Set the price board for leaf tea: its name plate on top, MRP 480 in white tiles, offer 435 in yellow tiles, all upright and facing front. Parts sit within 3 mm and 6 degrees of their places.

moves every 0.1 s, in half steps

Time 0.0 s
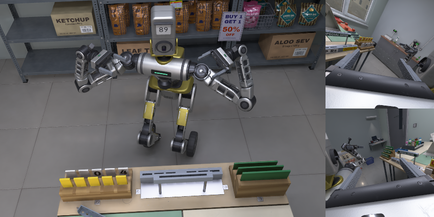C548 R441744543588507453453496412110e376809583 L547746540416507446447472580110e608805537

hold
R500498500 L500498500
R500490500e500490500 L500490500e500490500
R500480500e500480500 L500480500e500480500
R500472500e500472500 L500472500e498472498
R500464500e500464500 L500464500e500464500
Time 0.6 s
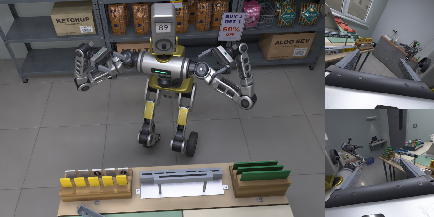C548 R441740543588507453453496412110e376805583 L547742540416507446447472580110e608801537

R500454500e500454500 L500454500e504456502
R500448500e498448498 L500448500e505450507
R500450500e498450498 L500452500e504452504
R500458500e500458500 L500458500e500458500
R500458500e500458500 L500456500e500456500
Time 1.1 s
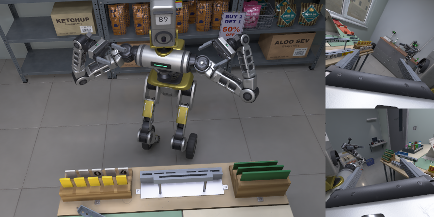C548 R441727543588507453453497412110e375792583 L547729540416507446447472580110e609789538

R500456500e500456500 L500456500e500456500
R500456500e500456500 L500456500e500456500
R500460500e500460500 L500460500e498460498
R500464500e500464500 L500464500e498464498
R500464500e500464500 L500464500e500464500
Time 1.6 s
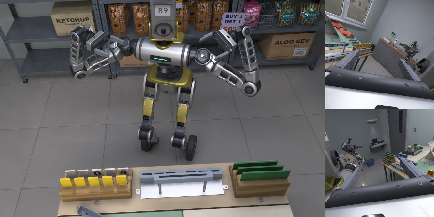C548 R441716543588507453453496412110e375780583 L547718540416507446447472580110e609777538

R500462500e500462500 L500462500e500464500
R500460500e500460500 L500460500e500460500
R500460500e500462500 L500462500e500462500
R500462500e500462500 L500464500e498462500
R500462500e500462500 L500462500e500462500
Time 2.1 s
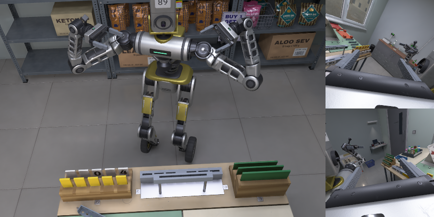C548 R441705543588507453453496412110e375770582 L547707540416507446447472580110e609767538

R500464500e500464500 L500462500e500462500
R500466500e500466502 L500464500e498464498
R500462500e500462500 L500462500e500462500
R500460500e500460500 L500462500e500462500
R500462500e500462500 L500462500e500462500
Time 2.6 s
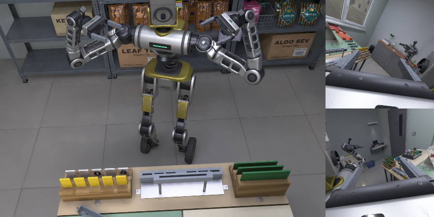C548 R441695543588507453453496412110e375759583 L547697540416507446447472580110e609756538

R500464500e500464500 L500464500e498464500
R500462500e500462500 L500462500e500462500
R500462500e500462500 L500462500e500462500
R500468500e502468502 L500466500e496466498
R500476500e502476504 L500476500e491474491
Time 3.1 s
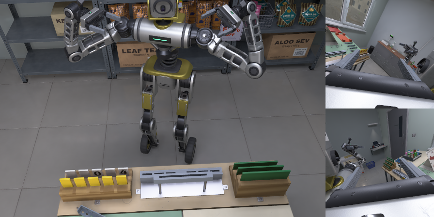C548 R441685543588507453453496412110e376749583 L547687540416507446447472580110e609746538

R500486500e502486504 L500486500e493484493
hold
hold
L500500500
hold
hold
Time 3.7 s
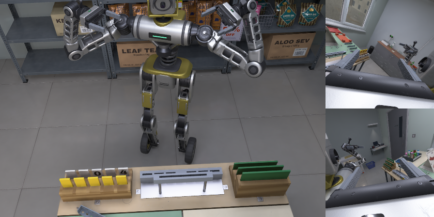C548 R441683543588507453453496412110e376748583 L547685540416507446447472580110e608744537

B501500502
B509500511
B521500526
B534501541
L501502494 B544502554
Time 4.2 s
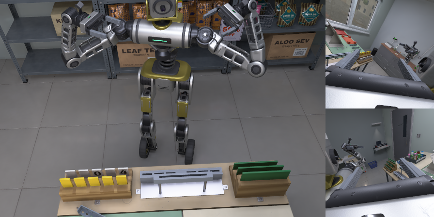C548 R445683528592507461461496408110e376748567 L550685534421507439440472575110e610744537

R503500494 B551503563
B555504568
B555504569
B552503566
B546503559
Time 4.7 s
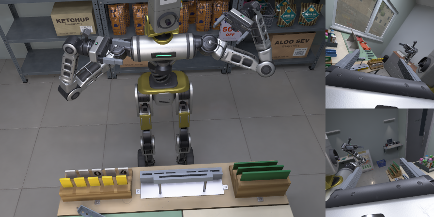C548 R463683487599507485485497401110e386748508 L563685520439507421423471557110e620744539

B538502548
B527501534
R498498504 B514500518
R495498506 L498498504
L498498504
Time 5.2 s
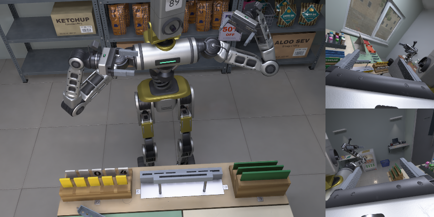C548 R471683475600507494494496400110e394748484 L568685517446507416418472550110e624744540

hold
hold
hold
hold
hold
hold
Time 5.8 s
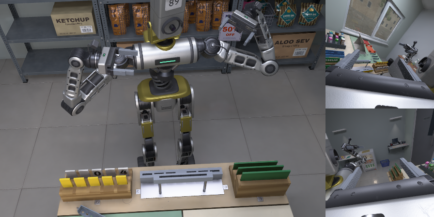C548 R471683475600507494494496400110e394748485 L568685517446507416418472550110e624744540

R505506494502502502500
R511514487505504507500
R518522478511508509500
R521532468515512513500
R526544460516514518500
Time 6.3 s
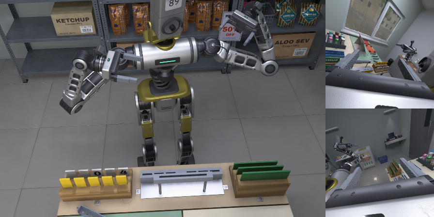C548 R475689469598516488487505401110e393746485 L568685517446507416418472550110e624744540

R527554452520518520500
R525566446524524522500
R523578444524528524500
R518590441526530526500e483482510
R508598438525532528500e481480512
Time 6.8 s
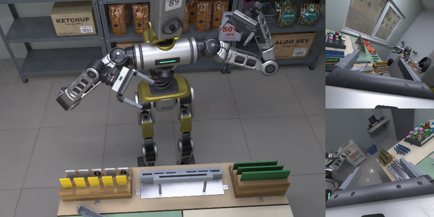C548 R481710454586542472461521410110e390742486 L568685517446507416418472550110e624744540

R496606437523536528500e485476513
R483612440523538528500e480480516
R473614445521538528500e485480515
R462614450519538528500e485482515
R452614459517538528500e484484517
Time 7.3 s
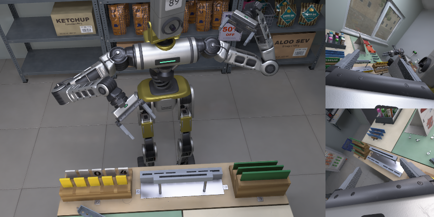C548 R474741439558569458427522435110e386737490 L568685517446507416418472550110e624744540

R443608467514538525500e484486519
R438600474512536525500e486486517
R436594480510534523500e486488517
R437586488508530521500e484488519
R440574494506528519500e486492517
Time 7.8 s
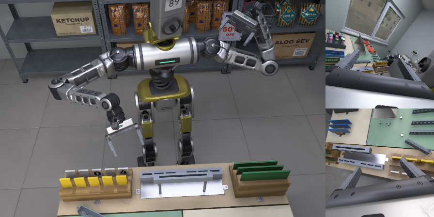C548 R457767433527583451407509464110e381733495 L568685517446507416418472550110e624744540

R444562497505524514500e493494513
R452554502505520513500e491494513
R460542502503514510500e495498510
R470528503501510508500e495496508
R480520502501508506500
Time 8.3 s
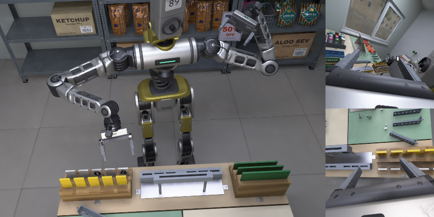C548 R446779433511586451402501478110e379732499 L568685517446507416418472550110e624744540

R492510501
hold
R500500500
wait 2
L503510490
L506522478500502498460
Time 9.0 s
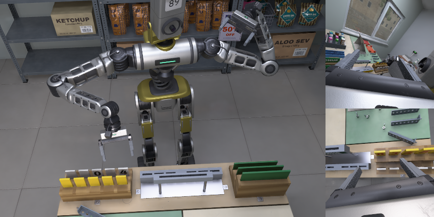C548 R446779434510586451402500479110e379732499 L568686516446507416418472550110e624745540

L511540463503508490460
R500500500 L515556449506514482460
L518568441508518477460e467564485
L520572438510520475468e476562522
L522574438511522473500e484550539
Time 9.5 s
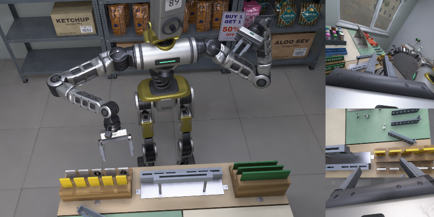C548 R446779433510586451402500479110e379731499 L572701502437521425422481560020e616760535

L522576436509522473500e490534539
L522576434509520473500e500516542
L522574436509520473500e505502531
L524574438509522471500e512488525
L524574436509522471500e520474526
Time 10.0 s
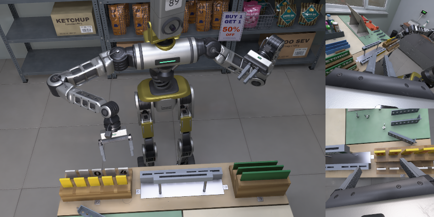C548 R446779433510587451402500479110e379731499 L578722485431544442434494575020e616764544

L524574436509520473500e517470508
L526574436509520473500
L526574436509522471500
L526572436509522471500e513462471
L526570436507520472500e508464463
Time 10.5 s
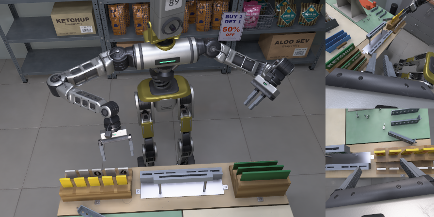C548 R446779433510586451402500479110e379731499 L584743467435566462451502587020e620756541

L528570436507520472500e497476445
L528572434509522471500e492478439
L528572434509522471500e486478432
L528570434507520472500e484476436
L528568434507520472500e476480433
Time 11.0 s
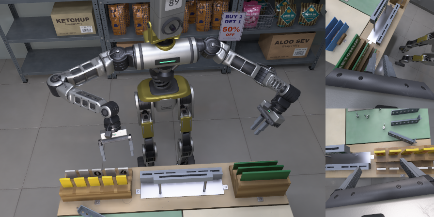C548 R446779433510587451402500479110e379731499 L592763450448583481471504596020e617750525

L530570435507520471500
L528572436507522471500
L528574440509522471500
L527576446507520472500
L520578456504514480500
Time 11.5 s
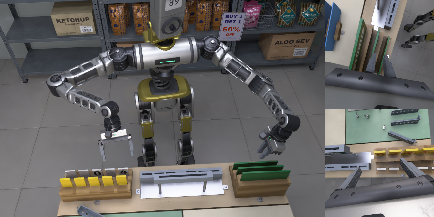C548 R446779433510586451402500479110e379731499 L599784434468595497492500600020e606746506

L515576467501508486500
L508564481
L503548492
L502536498
L500528498
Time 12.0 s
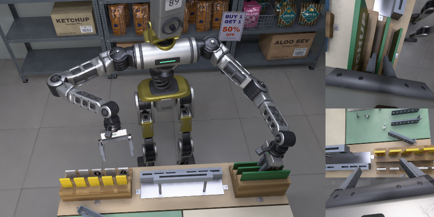C548 R446779434510587451402500479110e379731499 L601801430474597499496500600020e600749501

L500516498500500500500
hold
hold
L500498500
hold
hold
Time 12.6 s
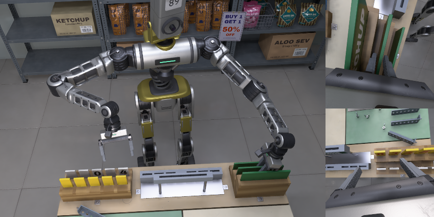C548 R446779433510587451402500479110e379731499 L601803430474597499496500600020e600749501

L500500500500500500480
hold
hold
hold
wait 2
R500508500500512500500 L500486500
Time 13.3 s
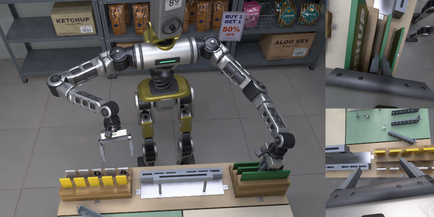C548 R446779433510587451402500479110e379731499 L601803430474597499496500600007e600749501

R500516500500524500460 L500472500
R502518500500532500460 L500456500
R500516500500536500460 L494448499
R498516500500538500460 L472438497
R498516500500538500469 L444434497
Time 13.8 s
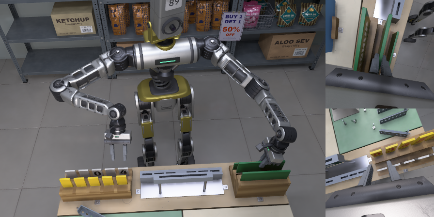C548 R446784433496587450400500509030e383735493 L599790430474597499496500600007e602746501

R500516502500536500500 L422444499
R500516502500536500500 L408458497e483510488
R500516502500536500500 L400470495
R498518502500538500500 L396478494
R498516502500538500500 L396480492e472496477
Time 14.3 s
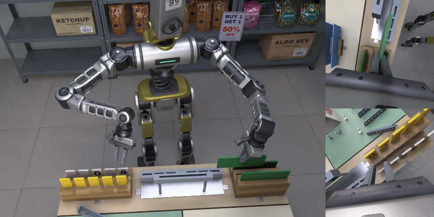C548 R445788434479587454410500543024e390739486 L574779429474597499496500600007e597747498

R500516504500536500500 L398480491e470488473
R500516504500536500500 L399480487
R500516502500538500500 L399480485
R500516502500538500500 L399480481
R500516504502536500500 L400480479
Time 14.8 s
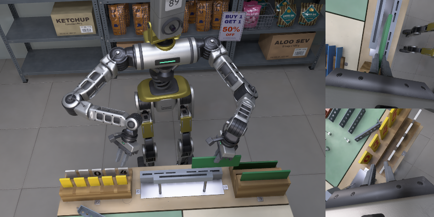C548 R445793435464586465430500572024e397743480 L546774425474597499496500600007e585744489

R499516506500536500500e524506484 L400480477
R500516504500536500500e524490480 L402482477
R500516504500536500500e524480478 L410490478
R500516504500536500500e526488480 L420500478
R502516504500538500500 L437510482
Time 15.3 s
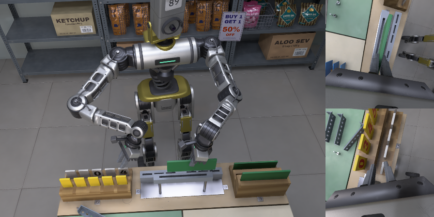C548 R445797436454587479459500591024e404742475 L521771419474597499496500600007e565737481

R502516504500538500500e521502488 L457518488
R501516506500536500500e519496488 L478526494
R502516504500534500500e515500491 L492526497
R502522504500530500500 L498516500
R500528504500524500500
